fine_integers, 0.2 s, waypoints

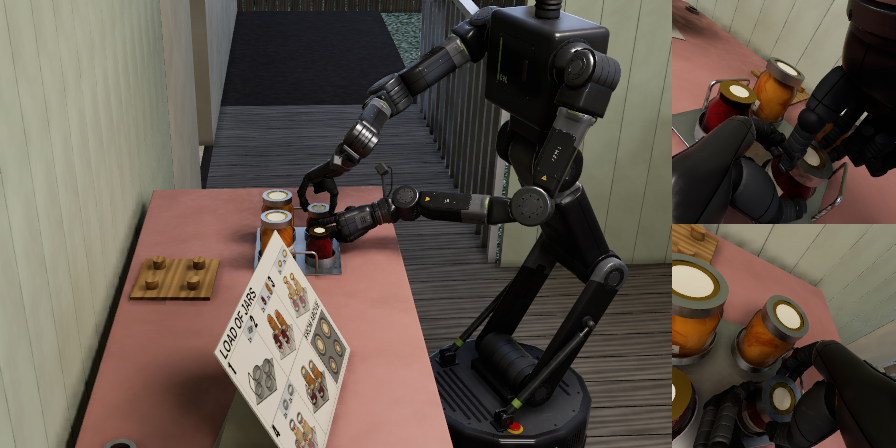R 572 -54 89, 1 1 -100, 67 -74 0, 49, tips 11 14 124, 24 77 125, 7 78 125, -10 43 56, -22 42 51. L 566 -45 50, 49 -77 -41, -85 -53 0, 55, tips 15 -11 124, 24 -82 126, 7 -81 125, -10 -43 56, -22 -42 51. Base. Camera 1291 1800 1026, -34 -83 -44, -93 38 1
57232,-5419,8899,-29251,-11331,-193,4892,1112,1406,12407,2382,7747,12530,667,7849,12529,-1043,4307,5571,-2194,4150,5100,56563,-4513,5028,19906,-10975,12843,5541,1512,-1074,12446,2442,-8158,12558,709,-8073,12539,-1005,-4303,5587,-2193,-4193,5086,0,0,0

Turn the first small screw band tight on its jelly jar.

57031,-5299,8660,-30667,-7038,-23,3360,2259,4767,11579,2182,5947,12230,604,6032,12031,-1064,4342,5542,-2115,4047,5243,56582,-4452,5008,19989,-10871,12893,4120,2008,-5068,11447,2208,-5874,12157,661,-6051,12002,-1016,-4329,5569,-2144,-4152,5124,-69,-41,-3
